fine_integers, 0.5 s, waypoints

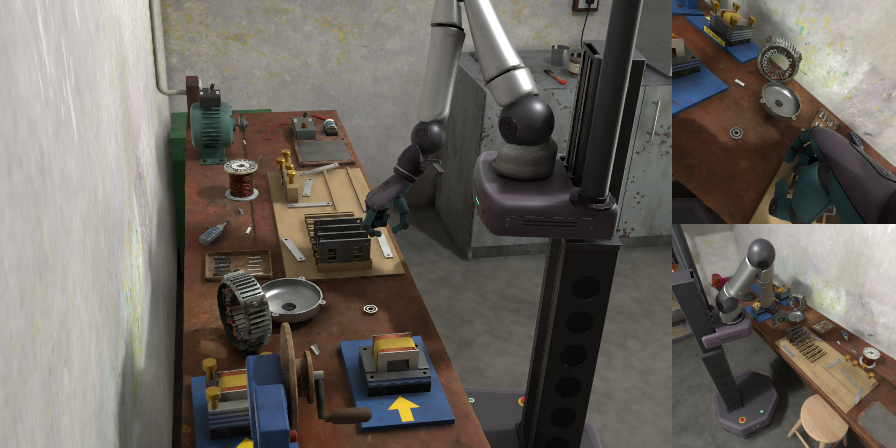R 342 32 126, -10 4 -99, 93 35 -8, 13, tips 17 27 106, 17 67 108, 6 43 75, -10 40 66, -21 39 60. Base. Camera 387 1650 994, 4 -89 -46, -100 -5 2
34232,3249,12641,-17353,-24945,340,1331,1696,2680,10602,1721,6712,10772,626,4311,7465,-1003,4016,6596,-2136,3905,5960,0,0,0

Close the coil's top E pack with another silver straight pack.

34191,-11019,10633,-19779,-24601,-488,1350,1698,2655,10612,1697,6723,10775,625,4315,7479,-1005,4016,6601,-2106,3909,5972,6,-14,-1
